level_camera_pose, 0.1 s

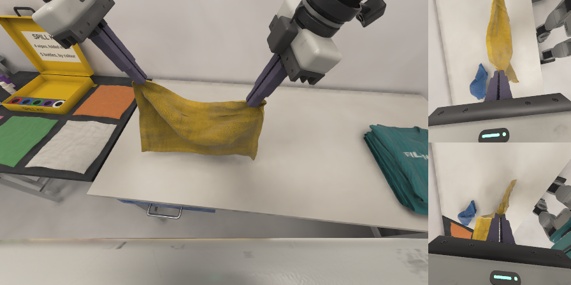R 92 234 290, -28 94 18, 11 21 -97, 4. L -184 215 351, 32 94 11, -11 15 -98, 3. Base. Head 0 54. Camera 1351, 0 81 58, 100 0 0
R523559323472594518511521403004 L454554338532594511489515402003 B500500500 E500500

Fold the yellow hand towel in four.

R529552324472594520506522403001 L457548338533593514489518402000 E501500
